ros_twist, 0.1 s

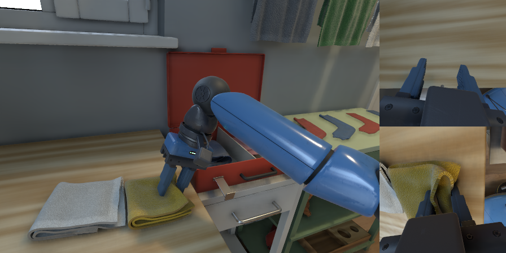R 629 -165 780, 17 30 -94, -46 -81 -35, 30. L 497 197 880, 56 -16 -81, -62 -73 -29, 55. Base. Camera 365 110 1103, 57 -71 -41, -76 -64 5

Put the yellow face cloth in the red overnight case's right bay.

right_twist: {linear: {x: 0.006, y: 0.009, z: -0.007}, angular: {x: 0.43, y: -0.28, z: 0.01}}
right_gripper: {position: 0.023}
left_twist: {linear: {x: 0.000, y: 0.000, z: 0.000}, angular: {x: 0.00, y: 0.00, z: 0.00}}
left_gripper: {position: 0.055}
cmd_vel: {linear: {x: 0.000, y: 0.000}, angular: {z: 0.00}}
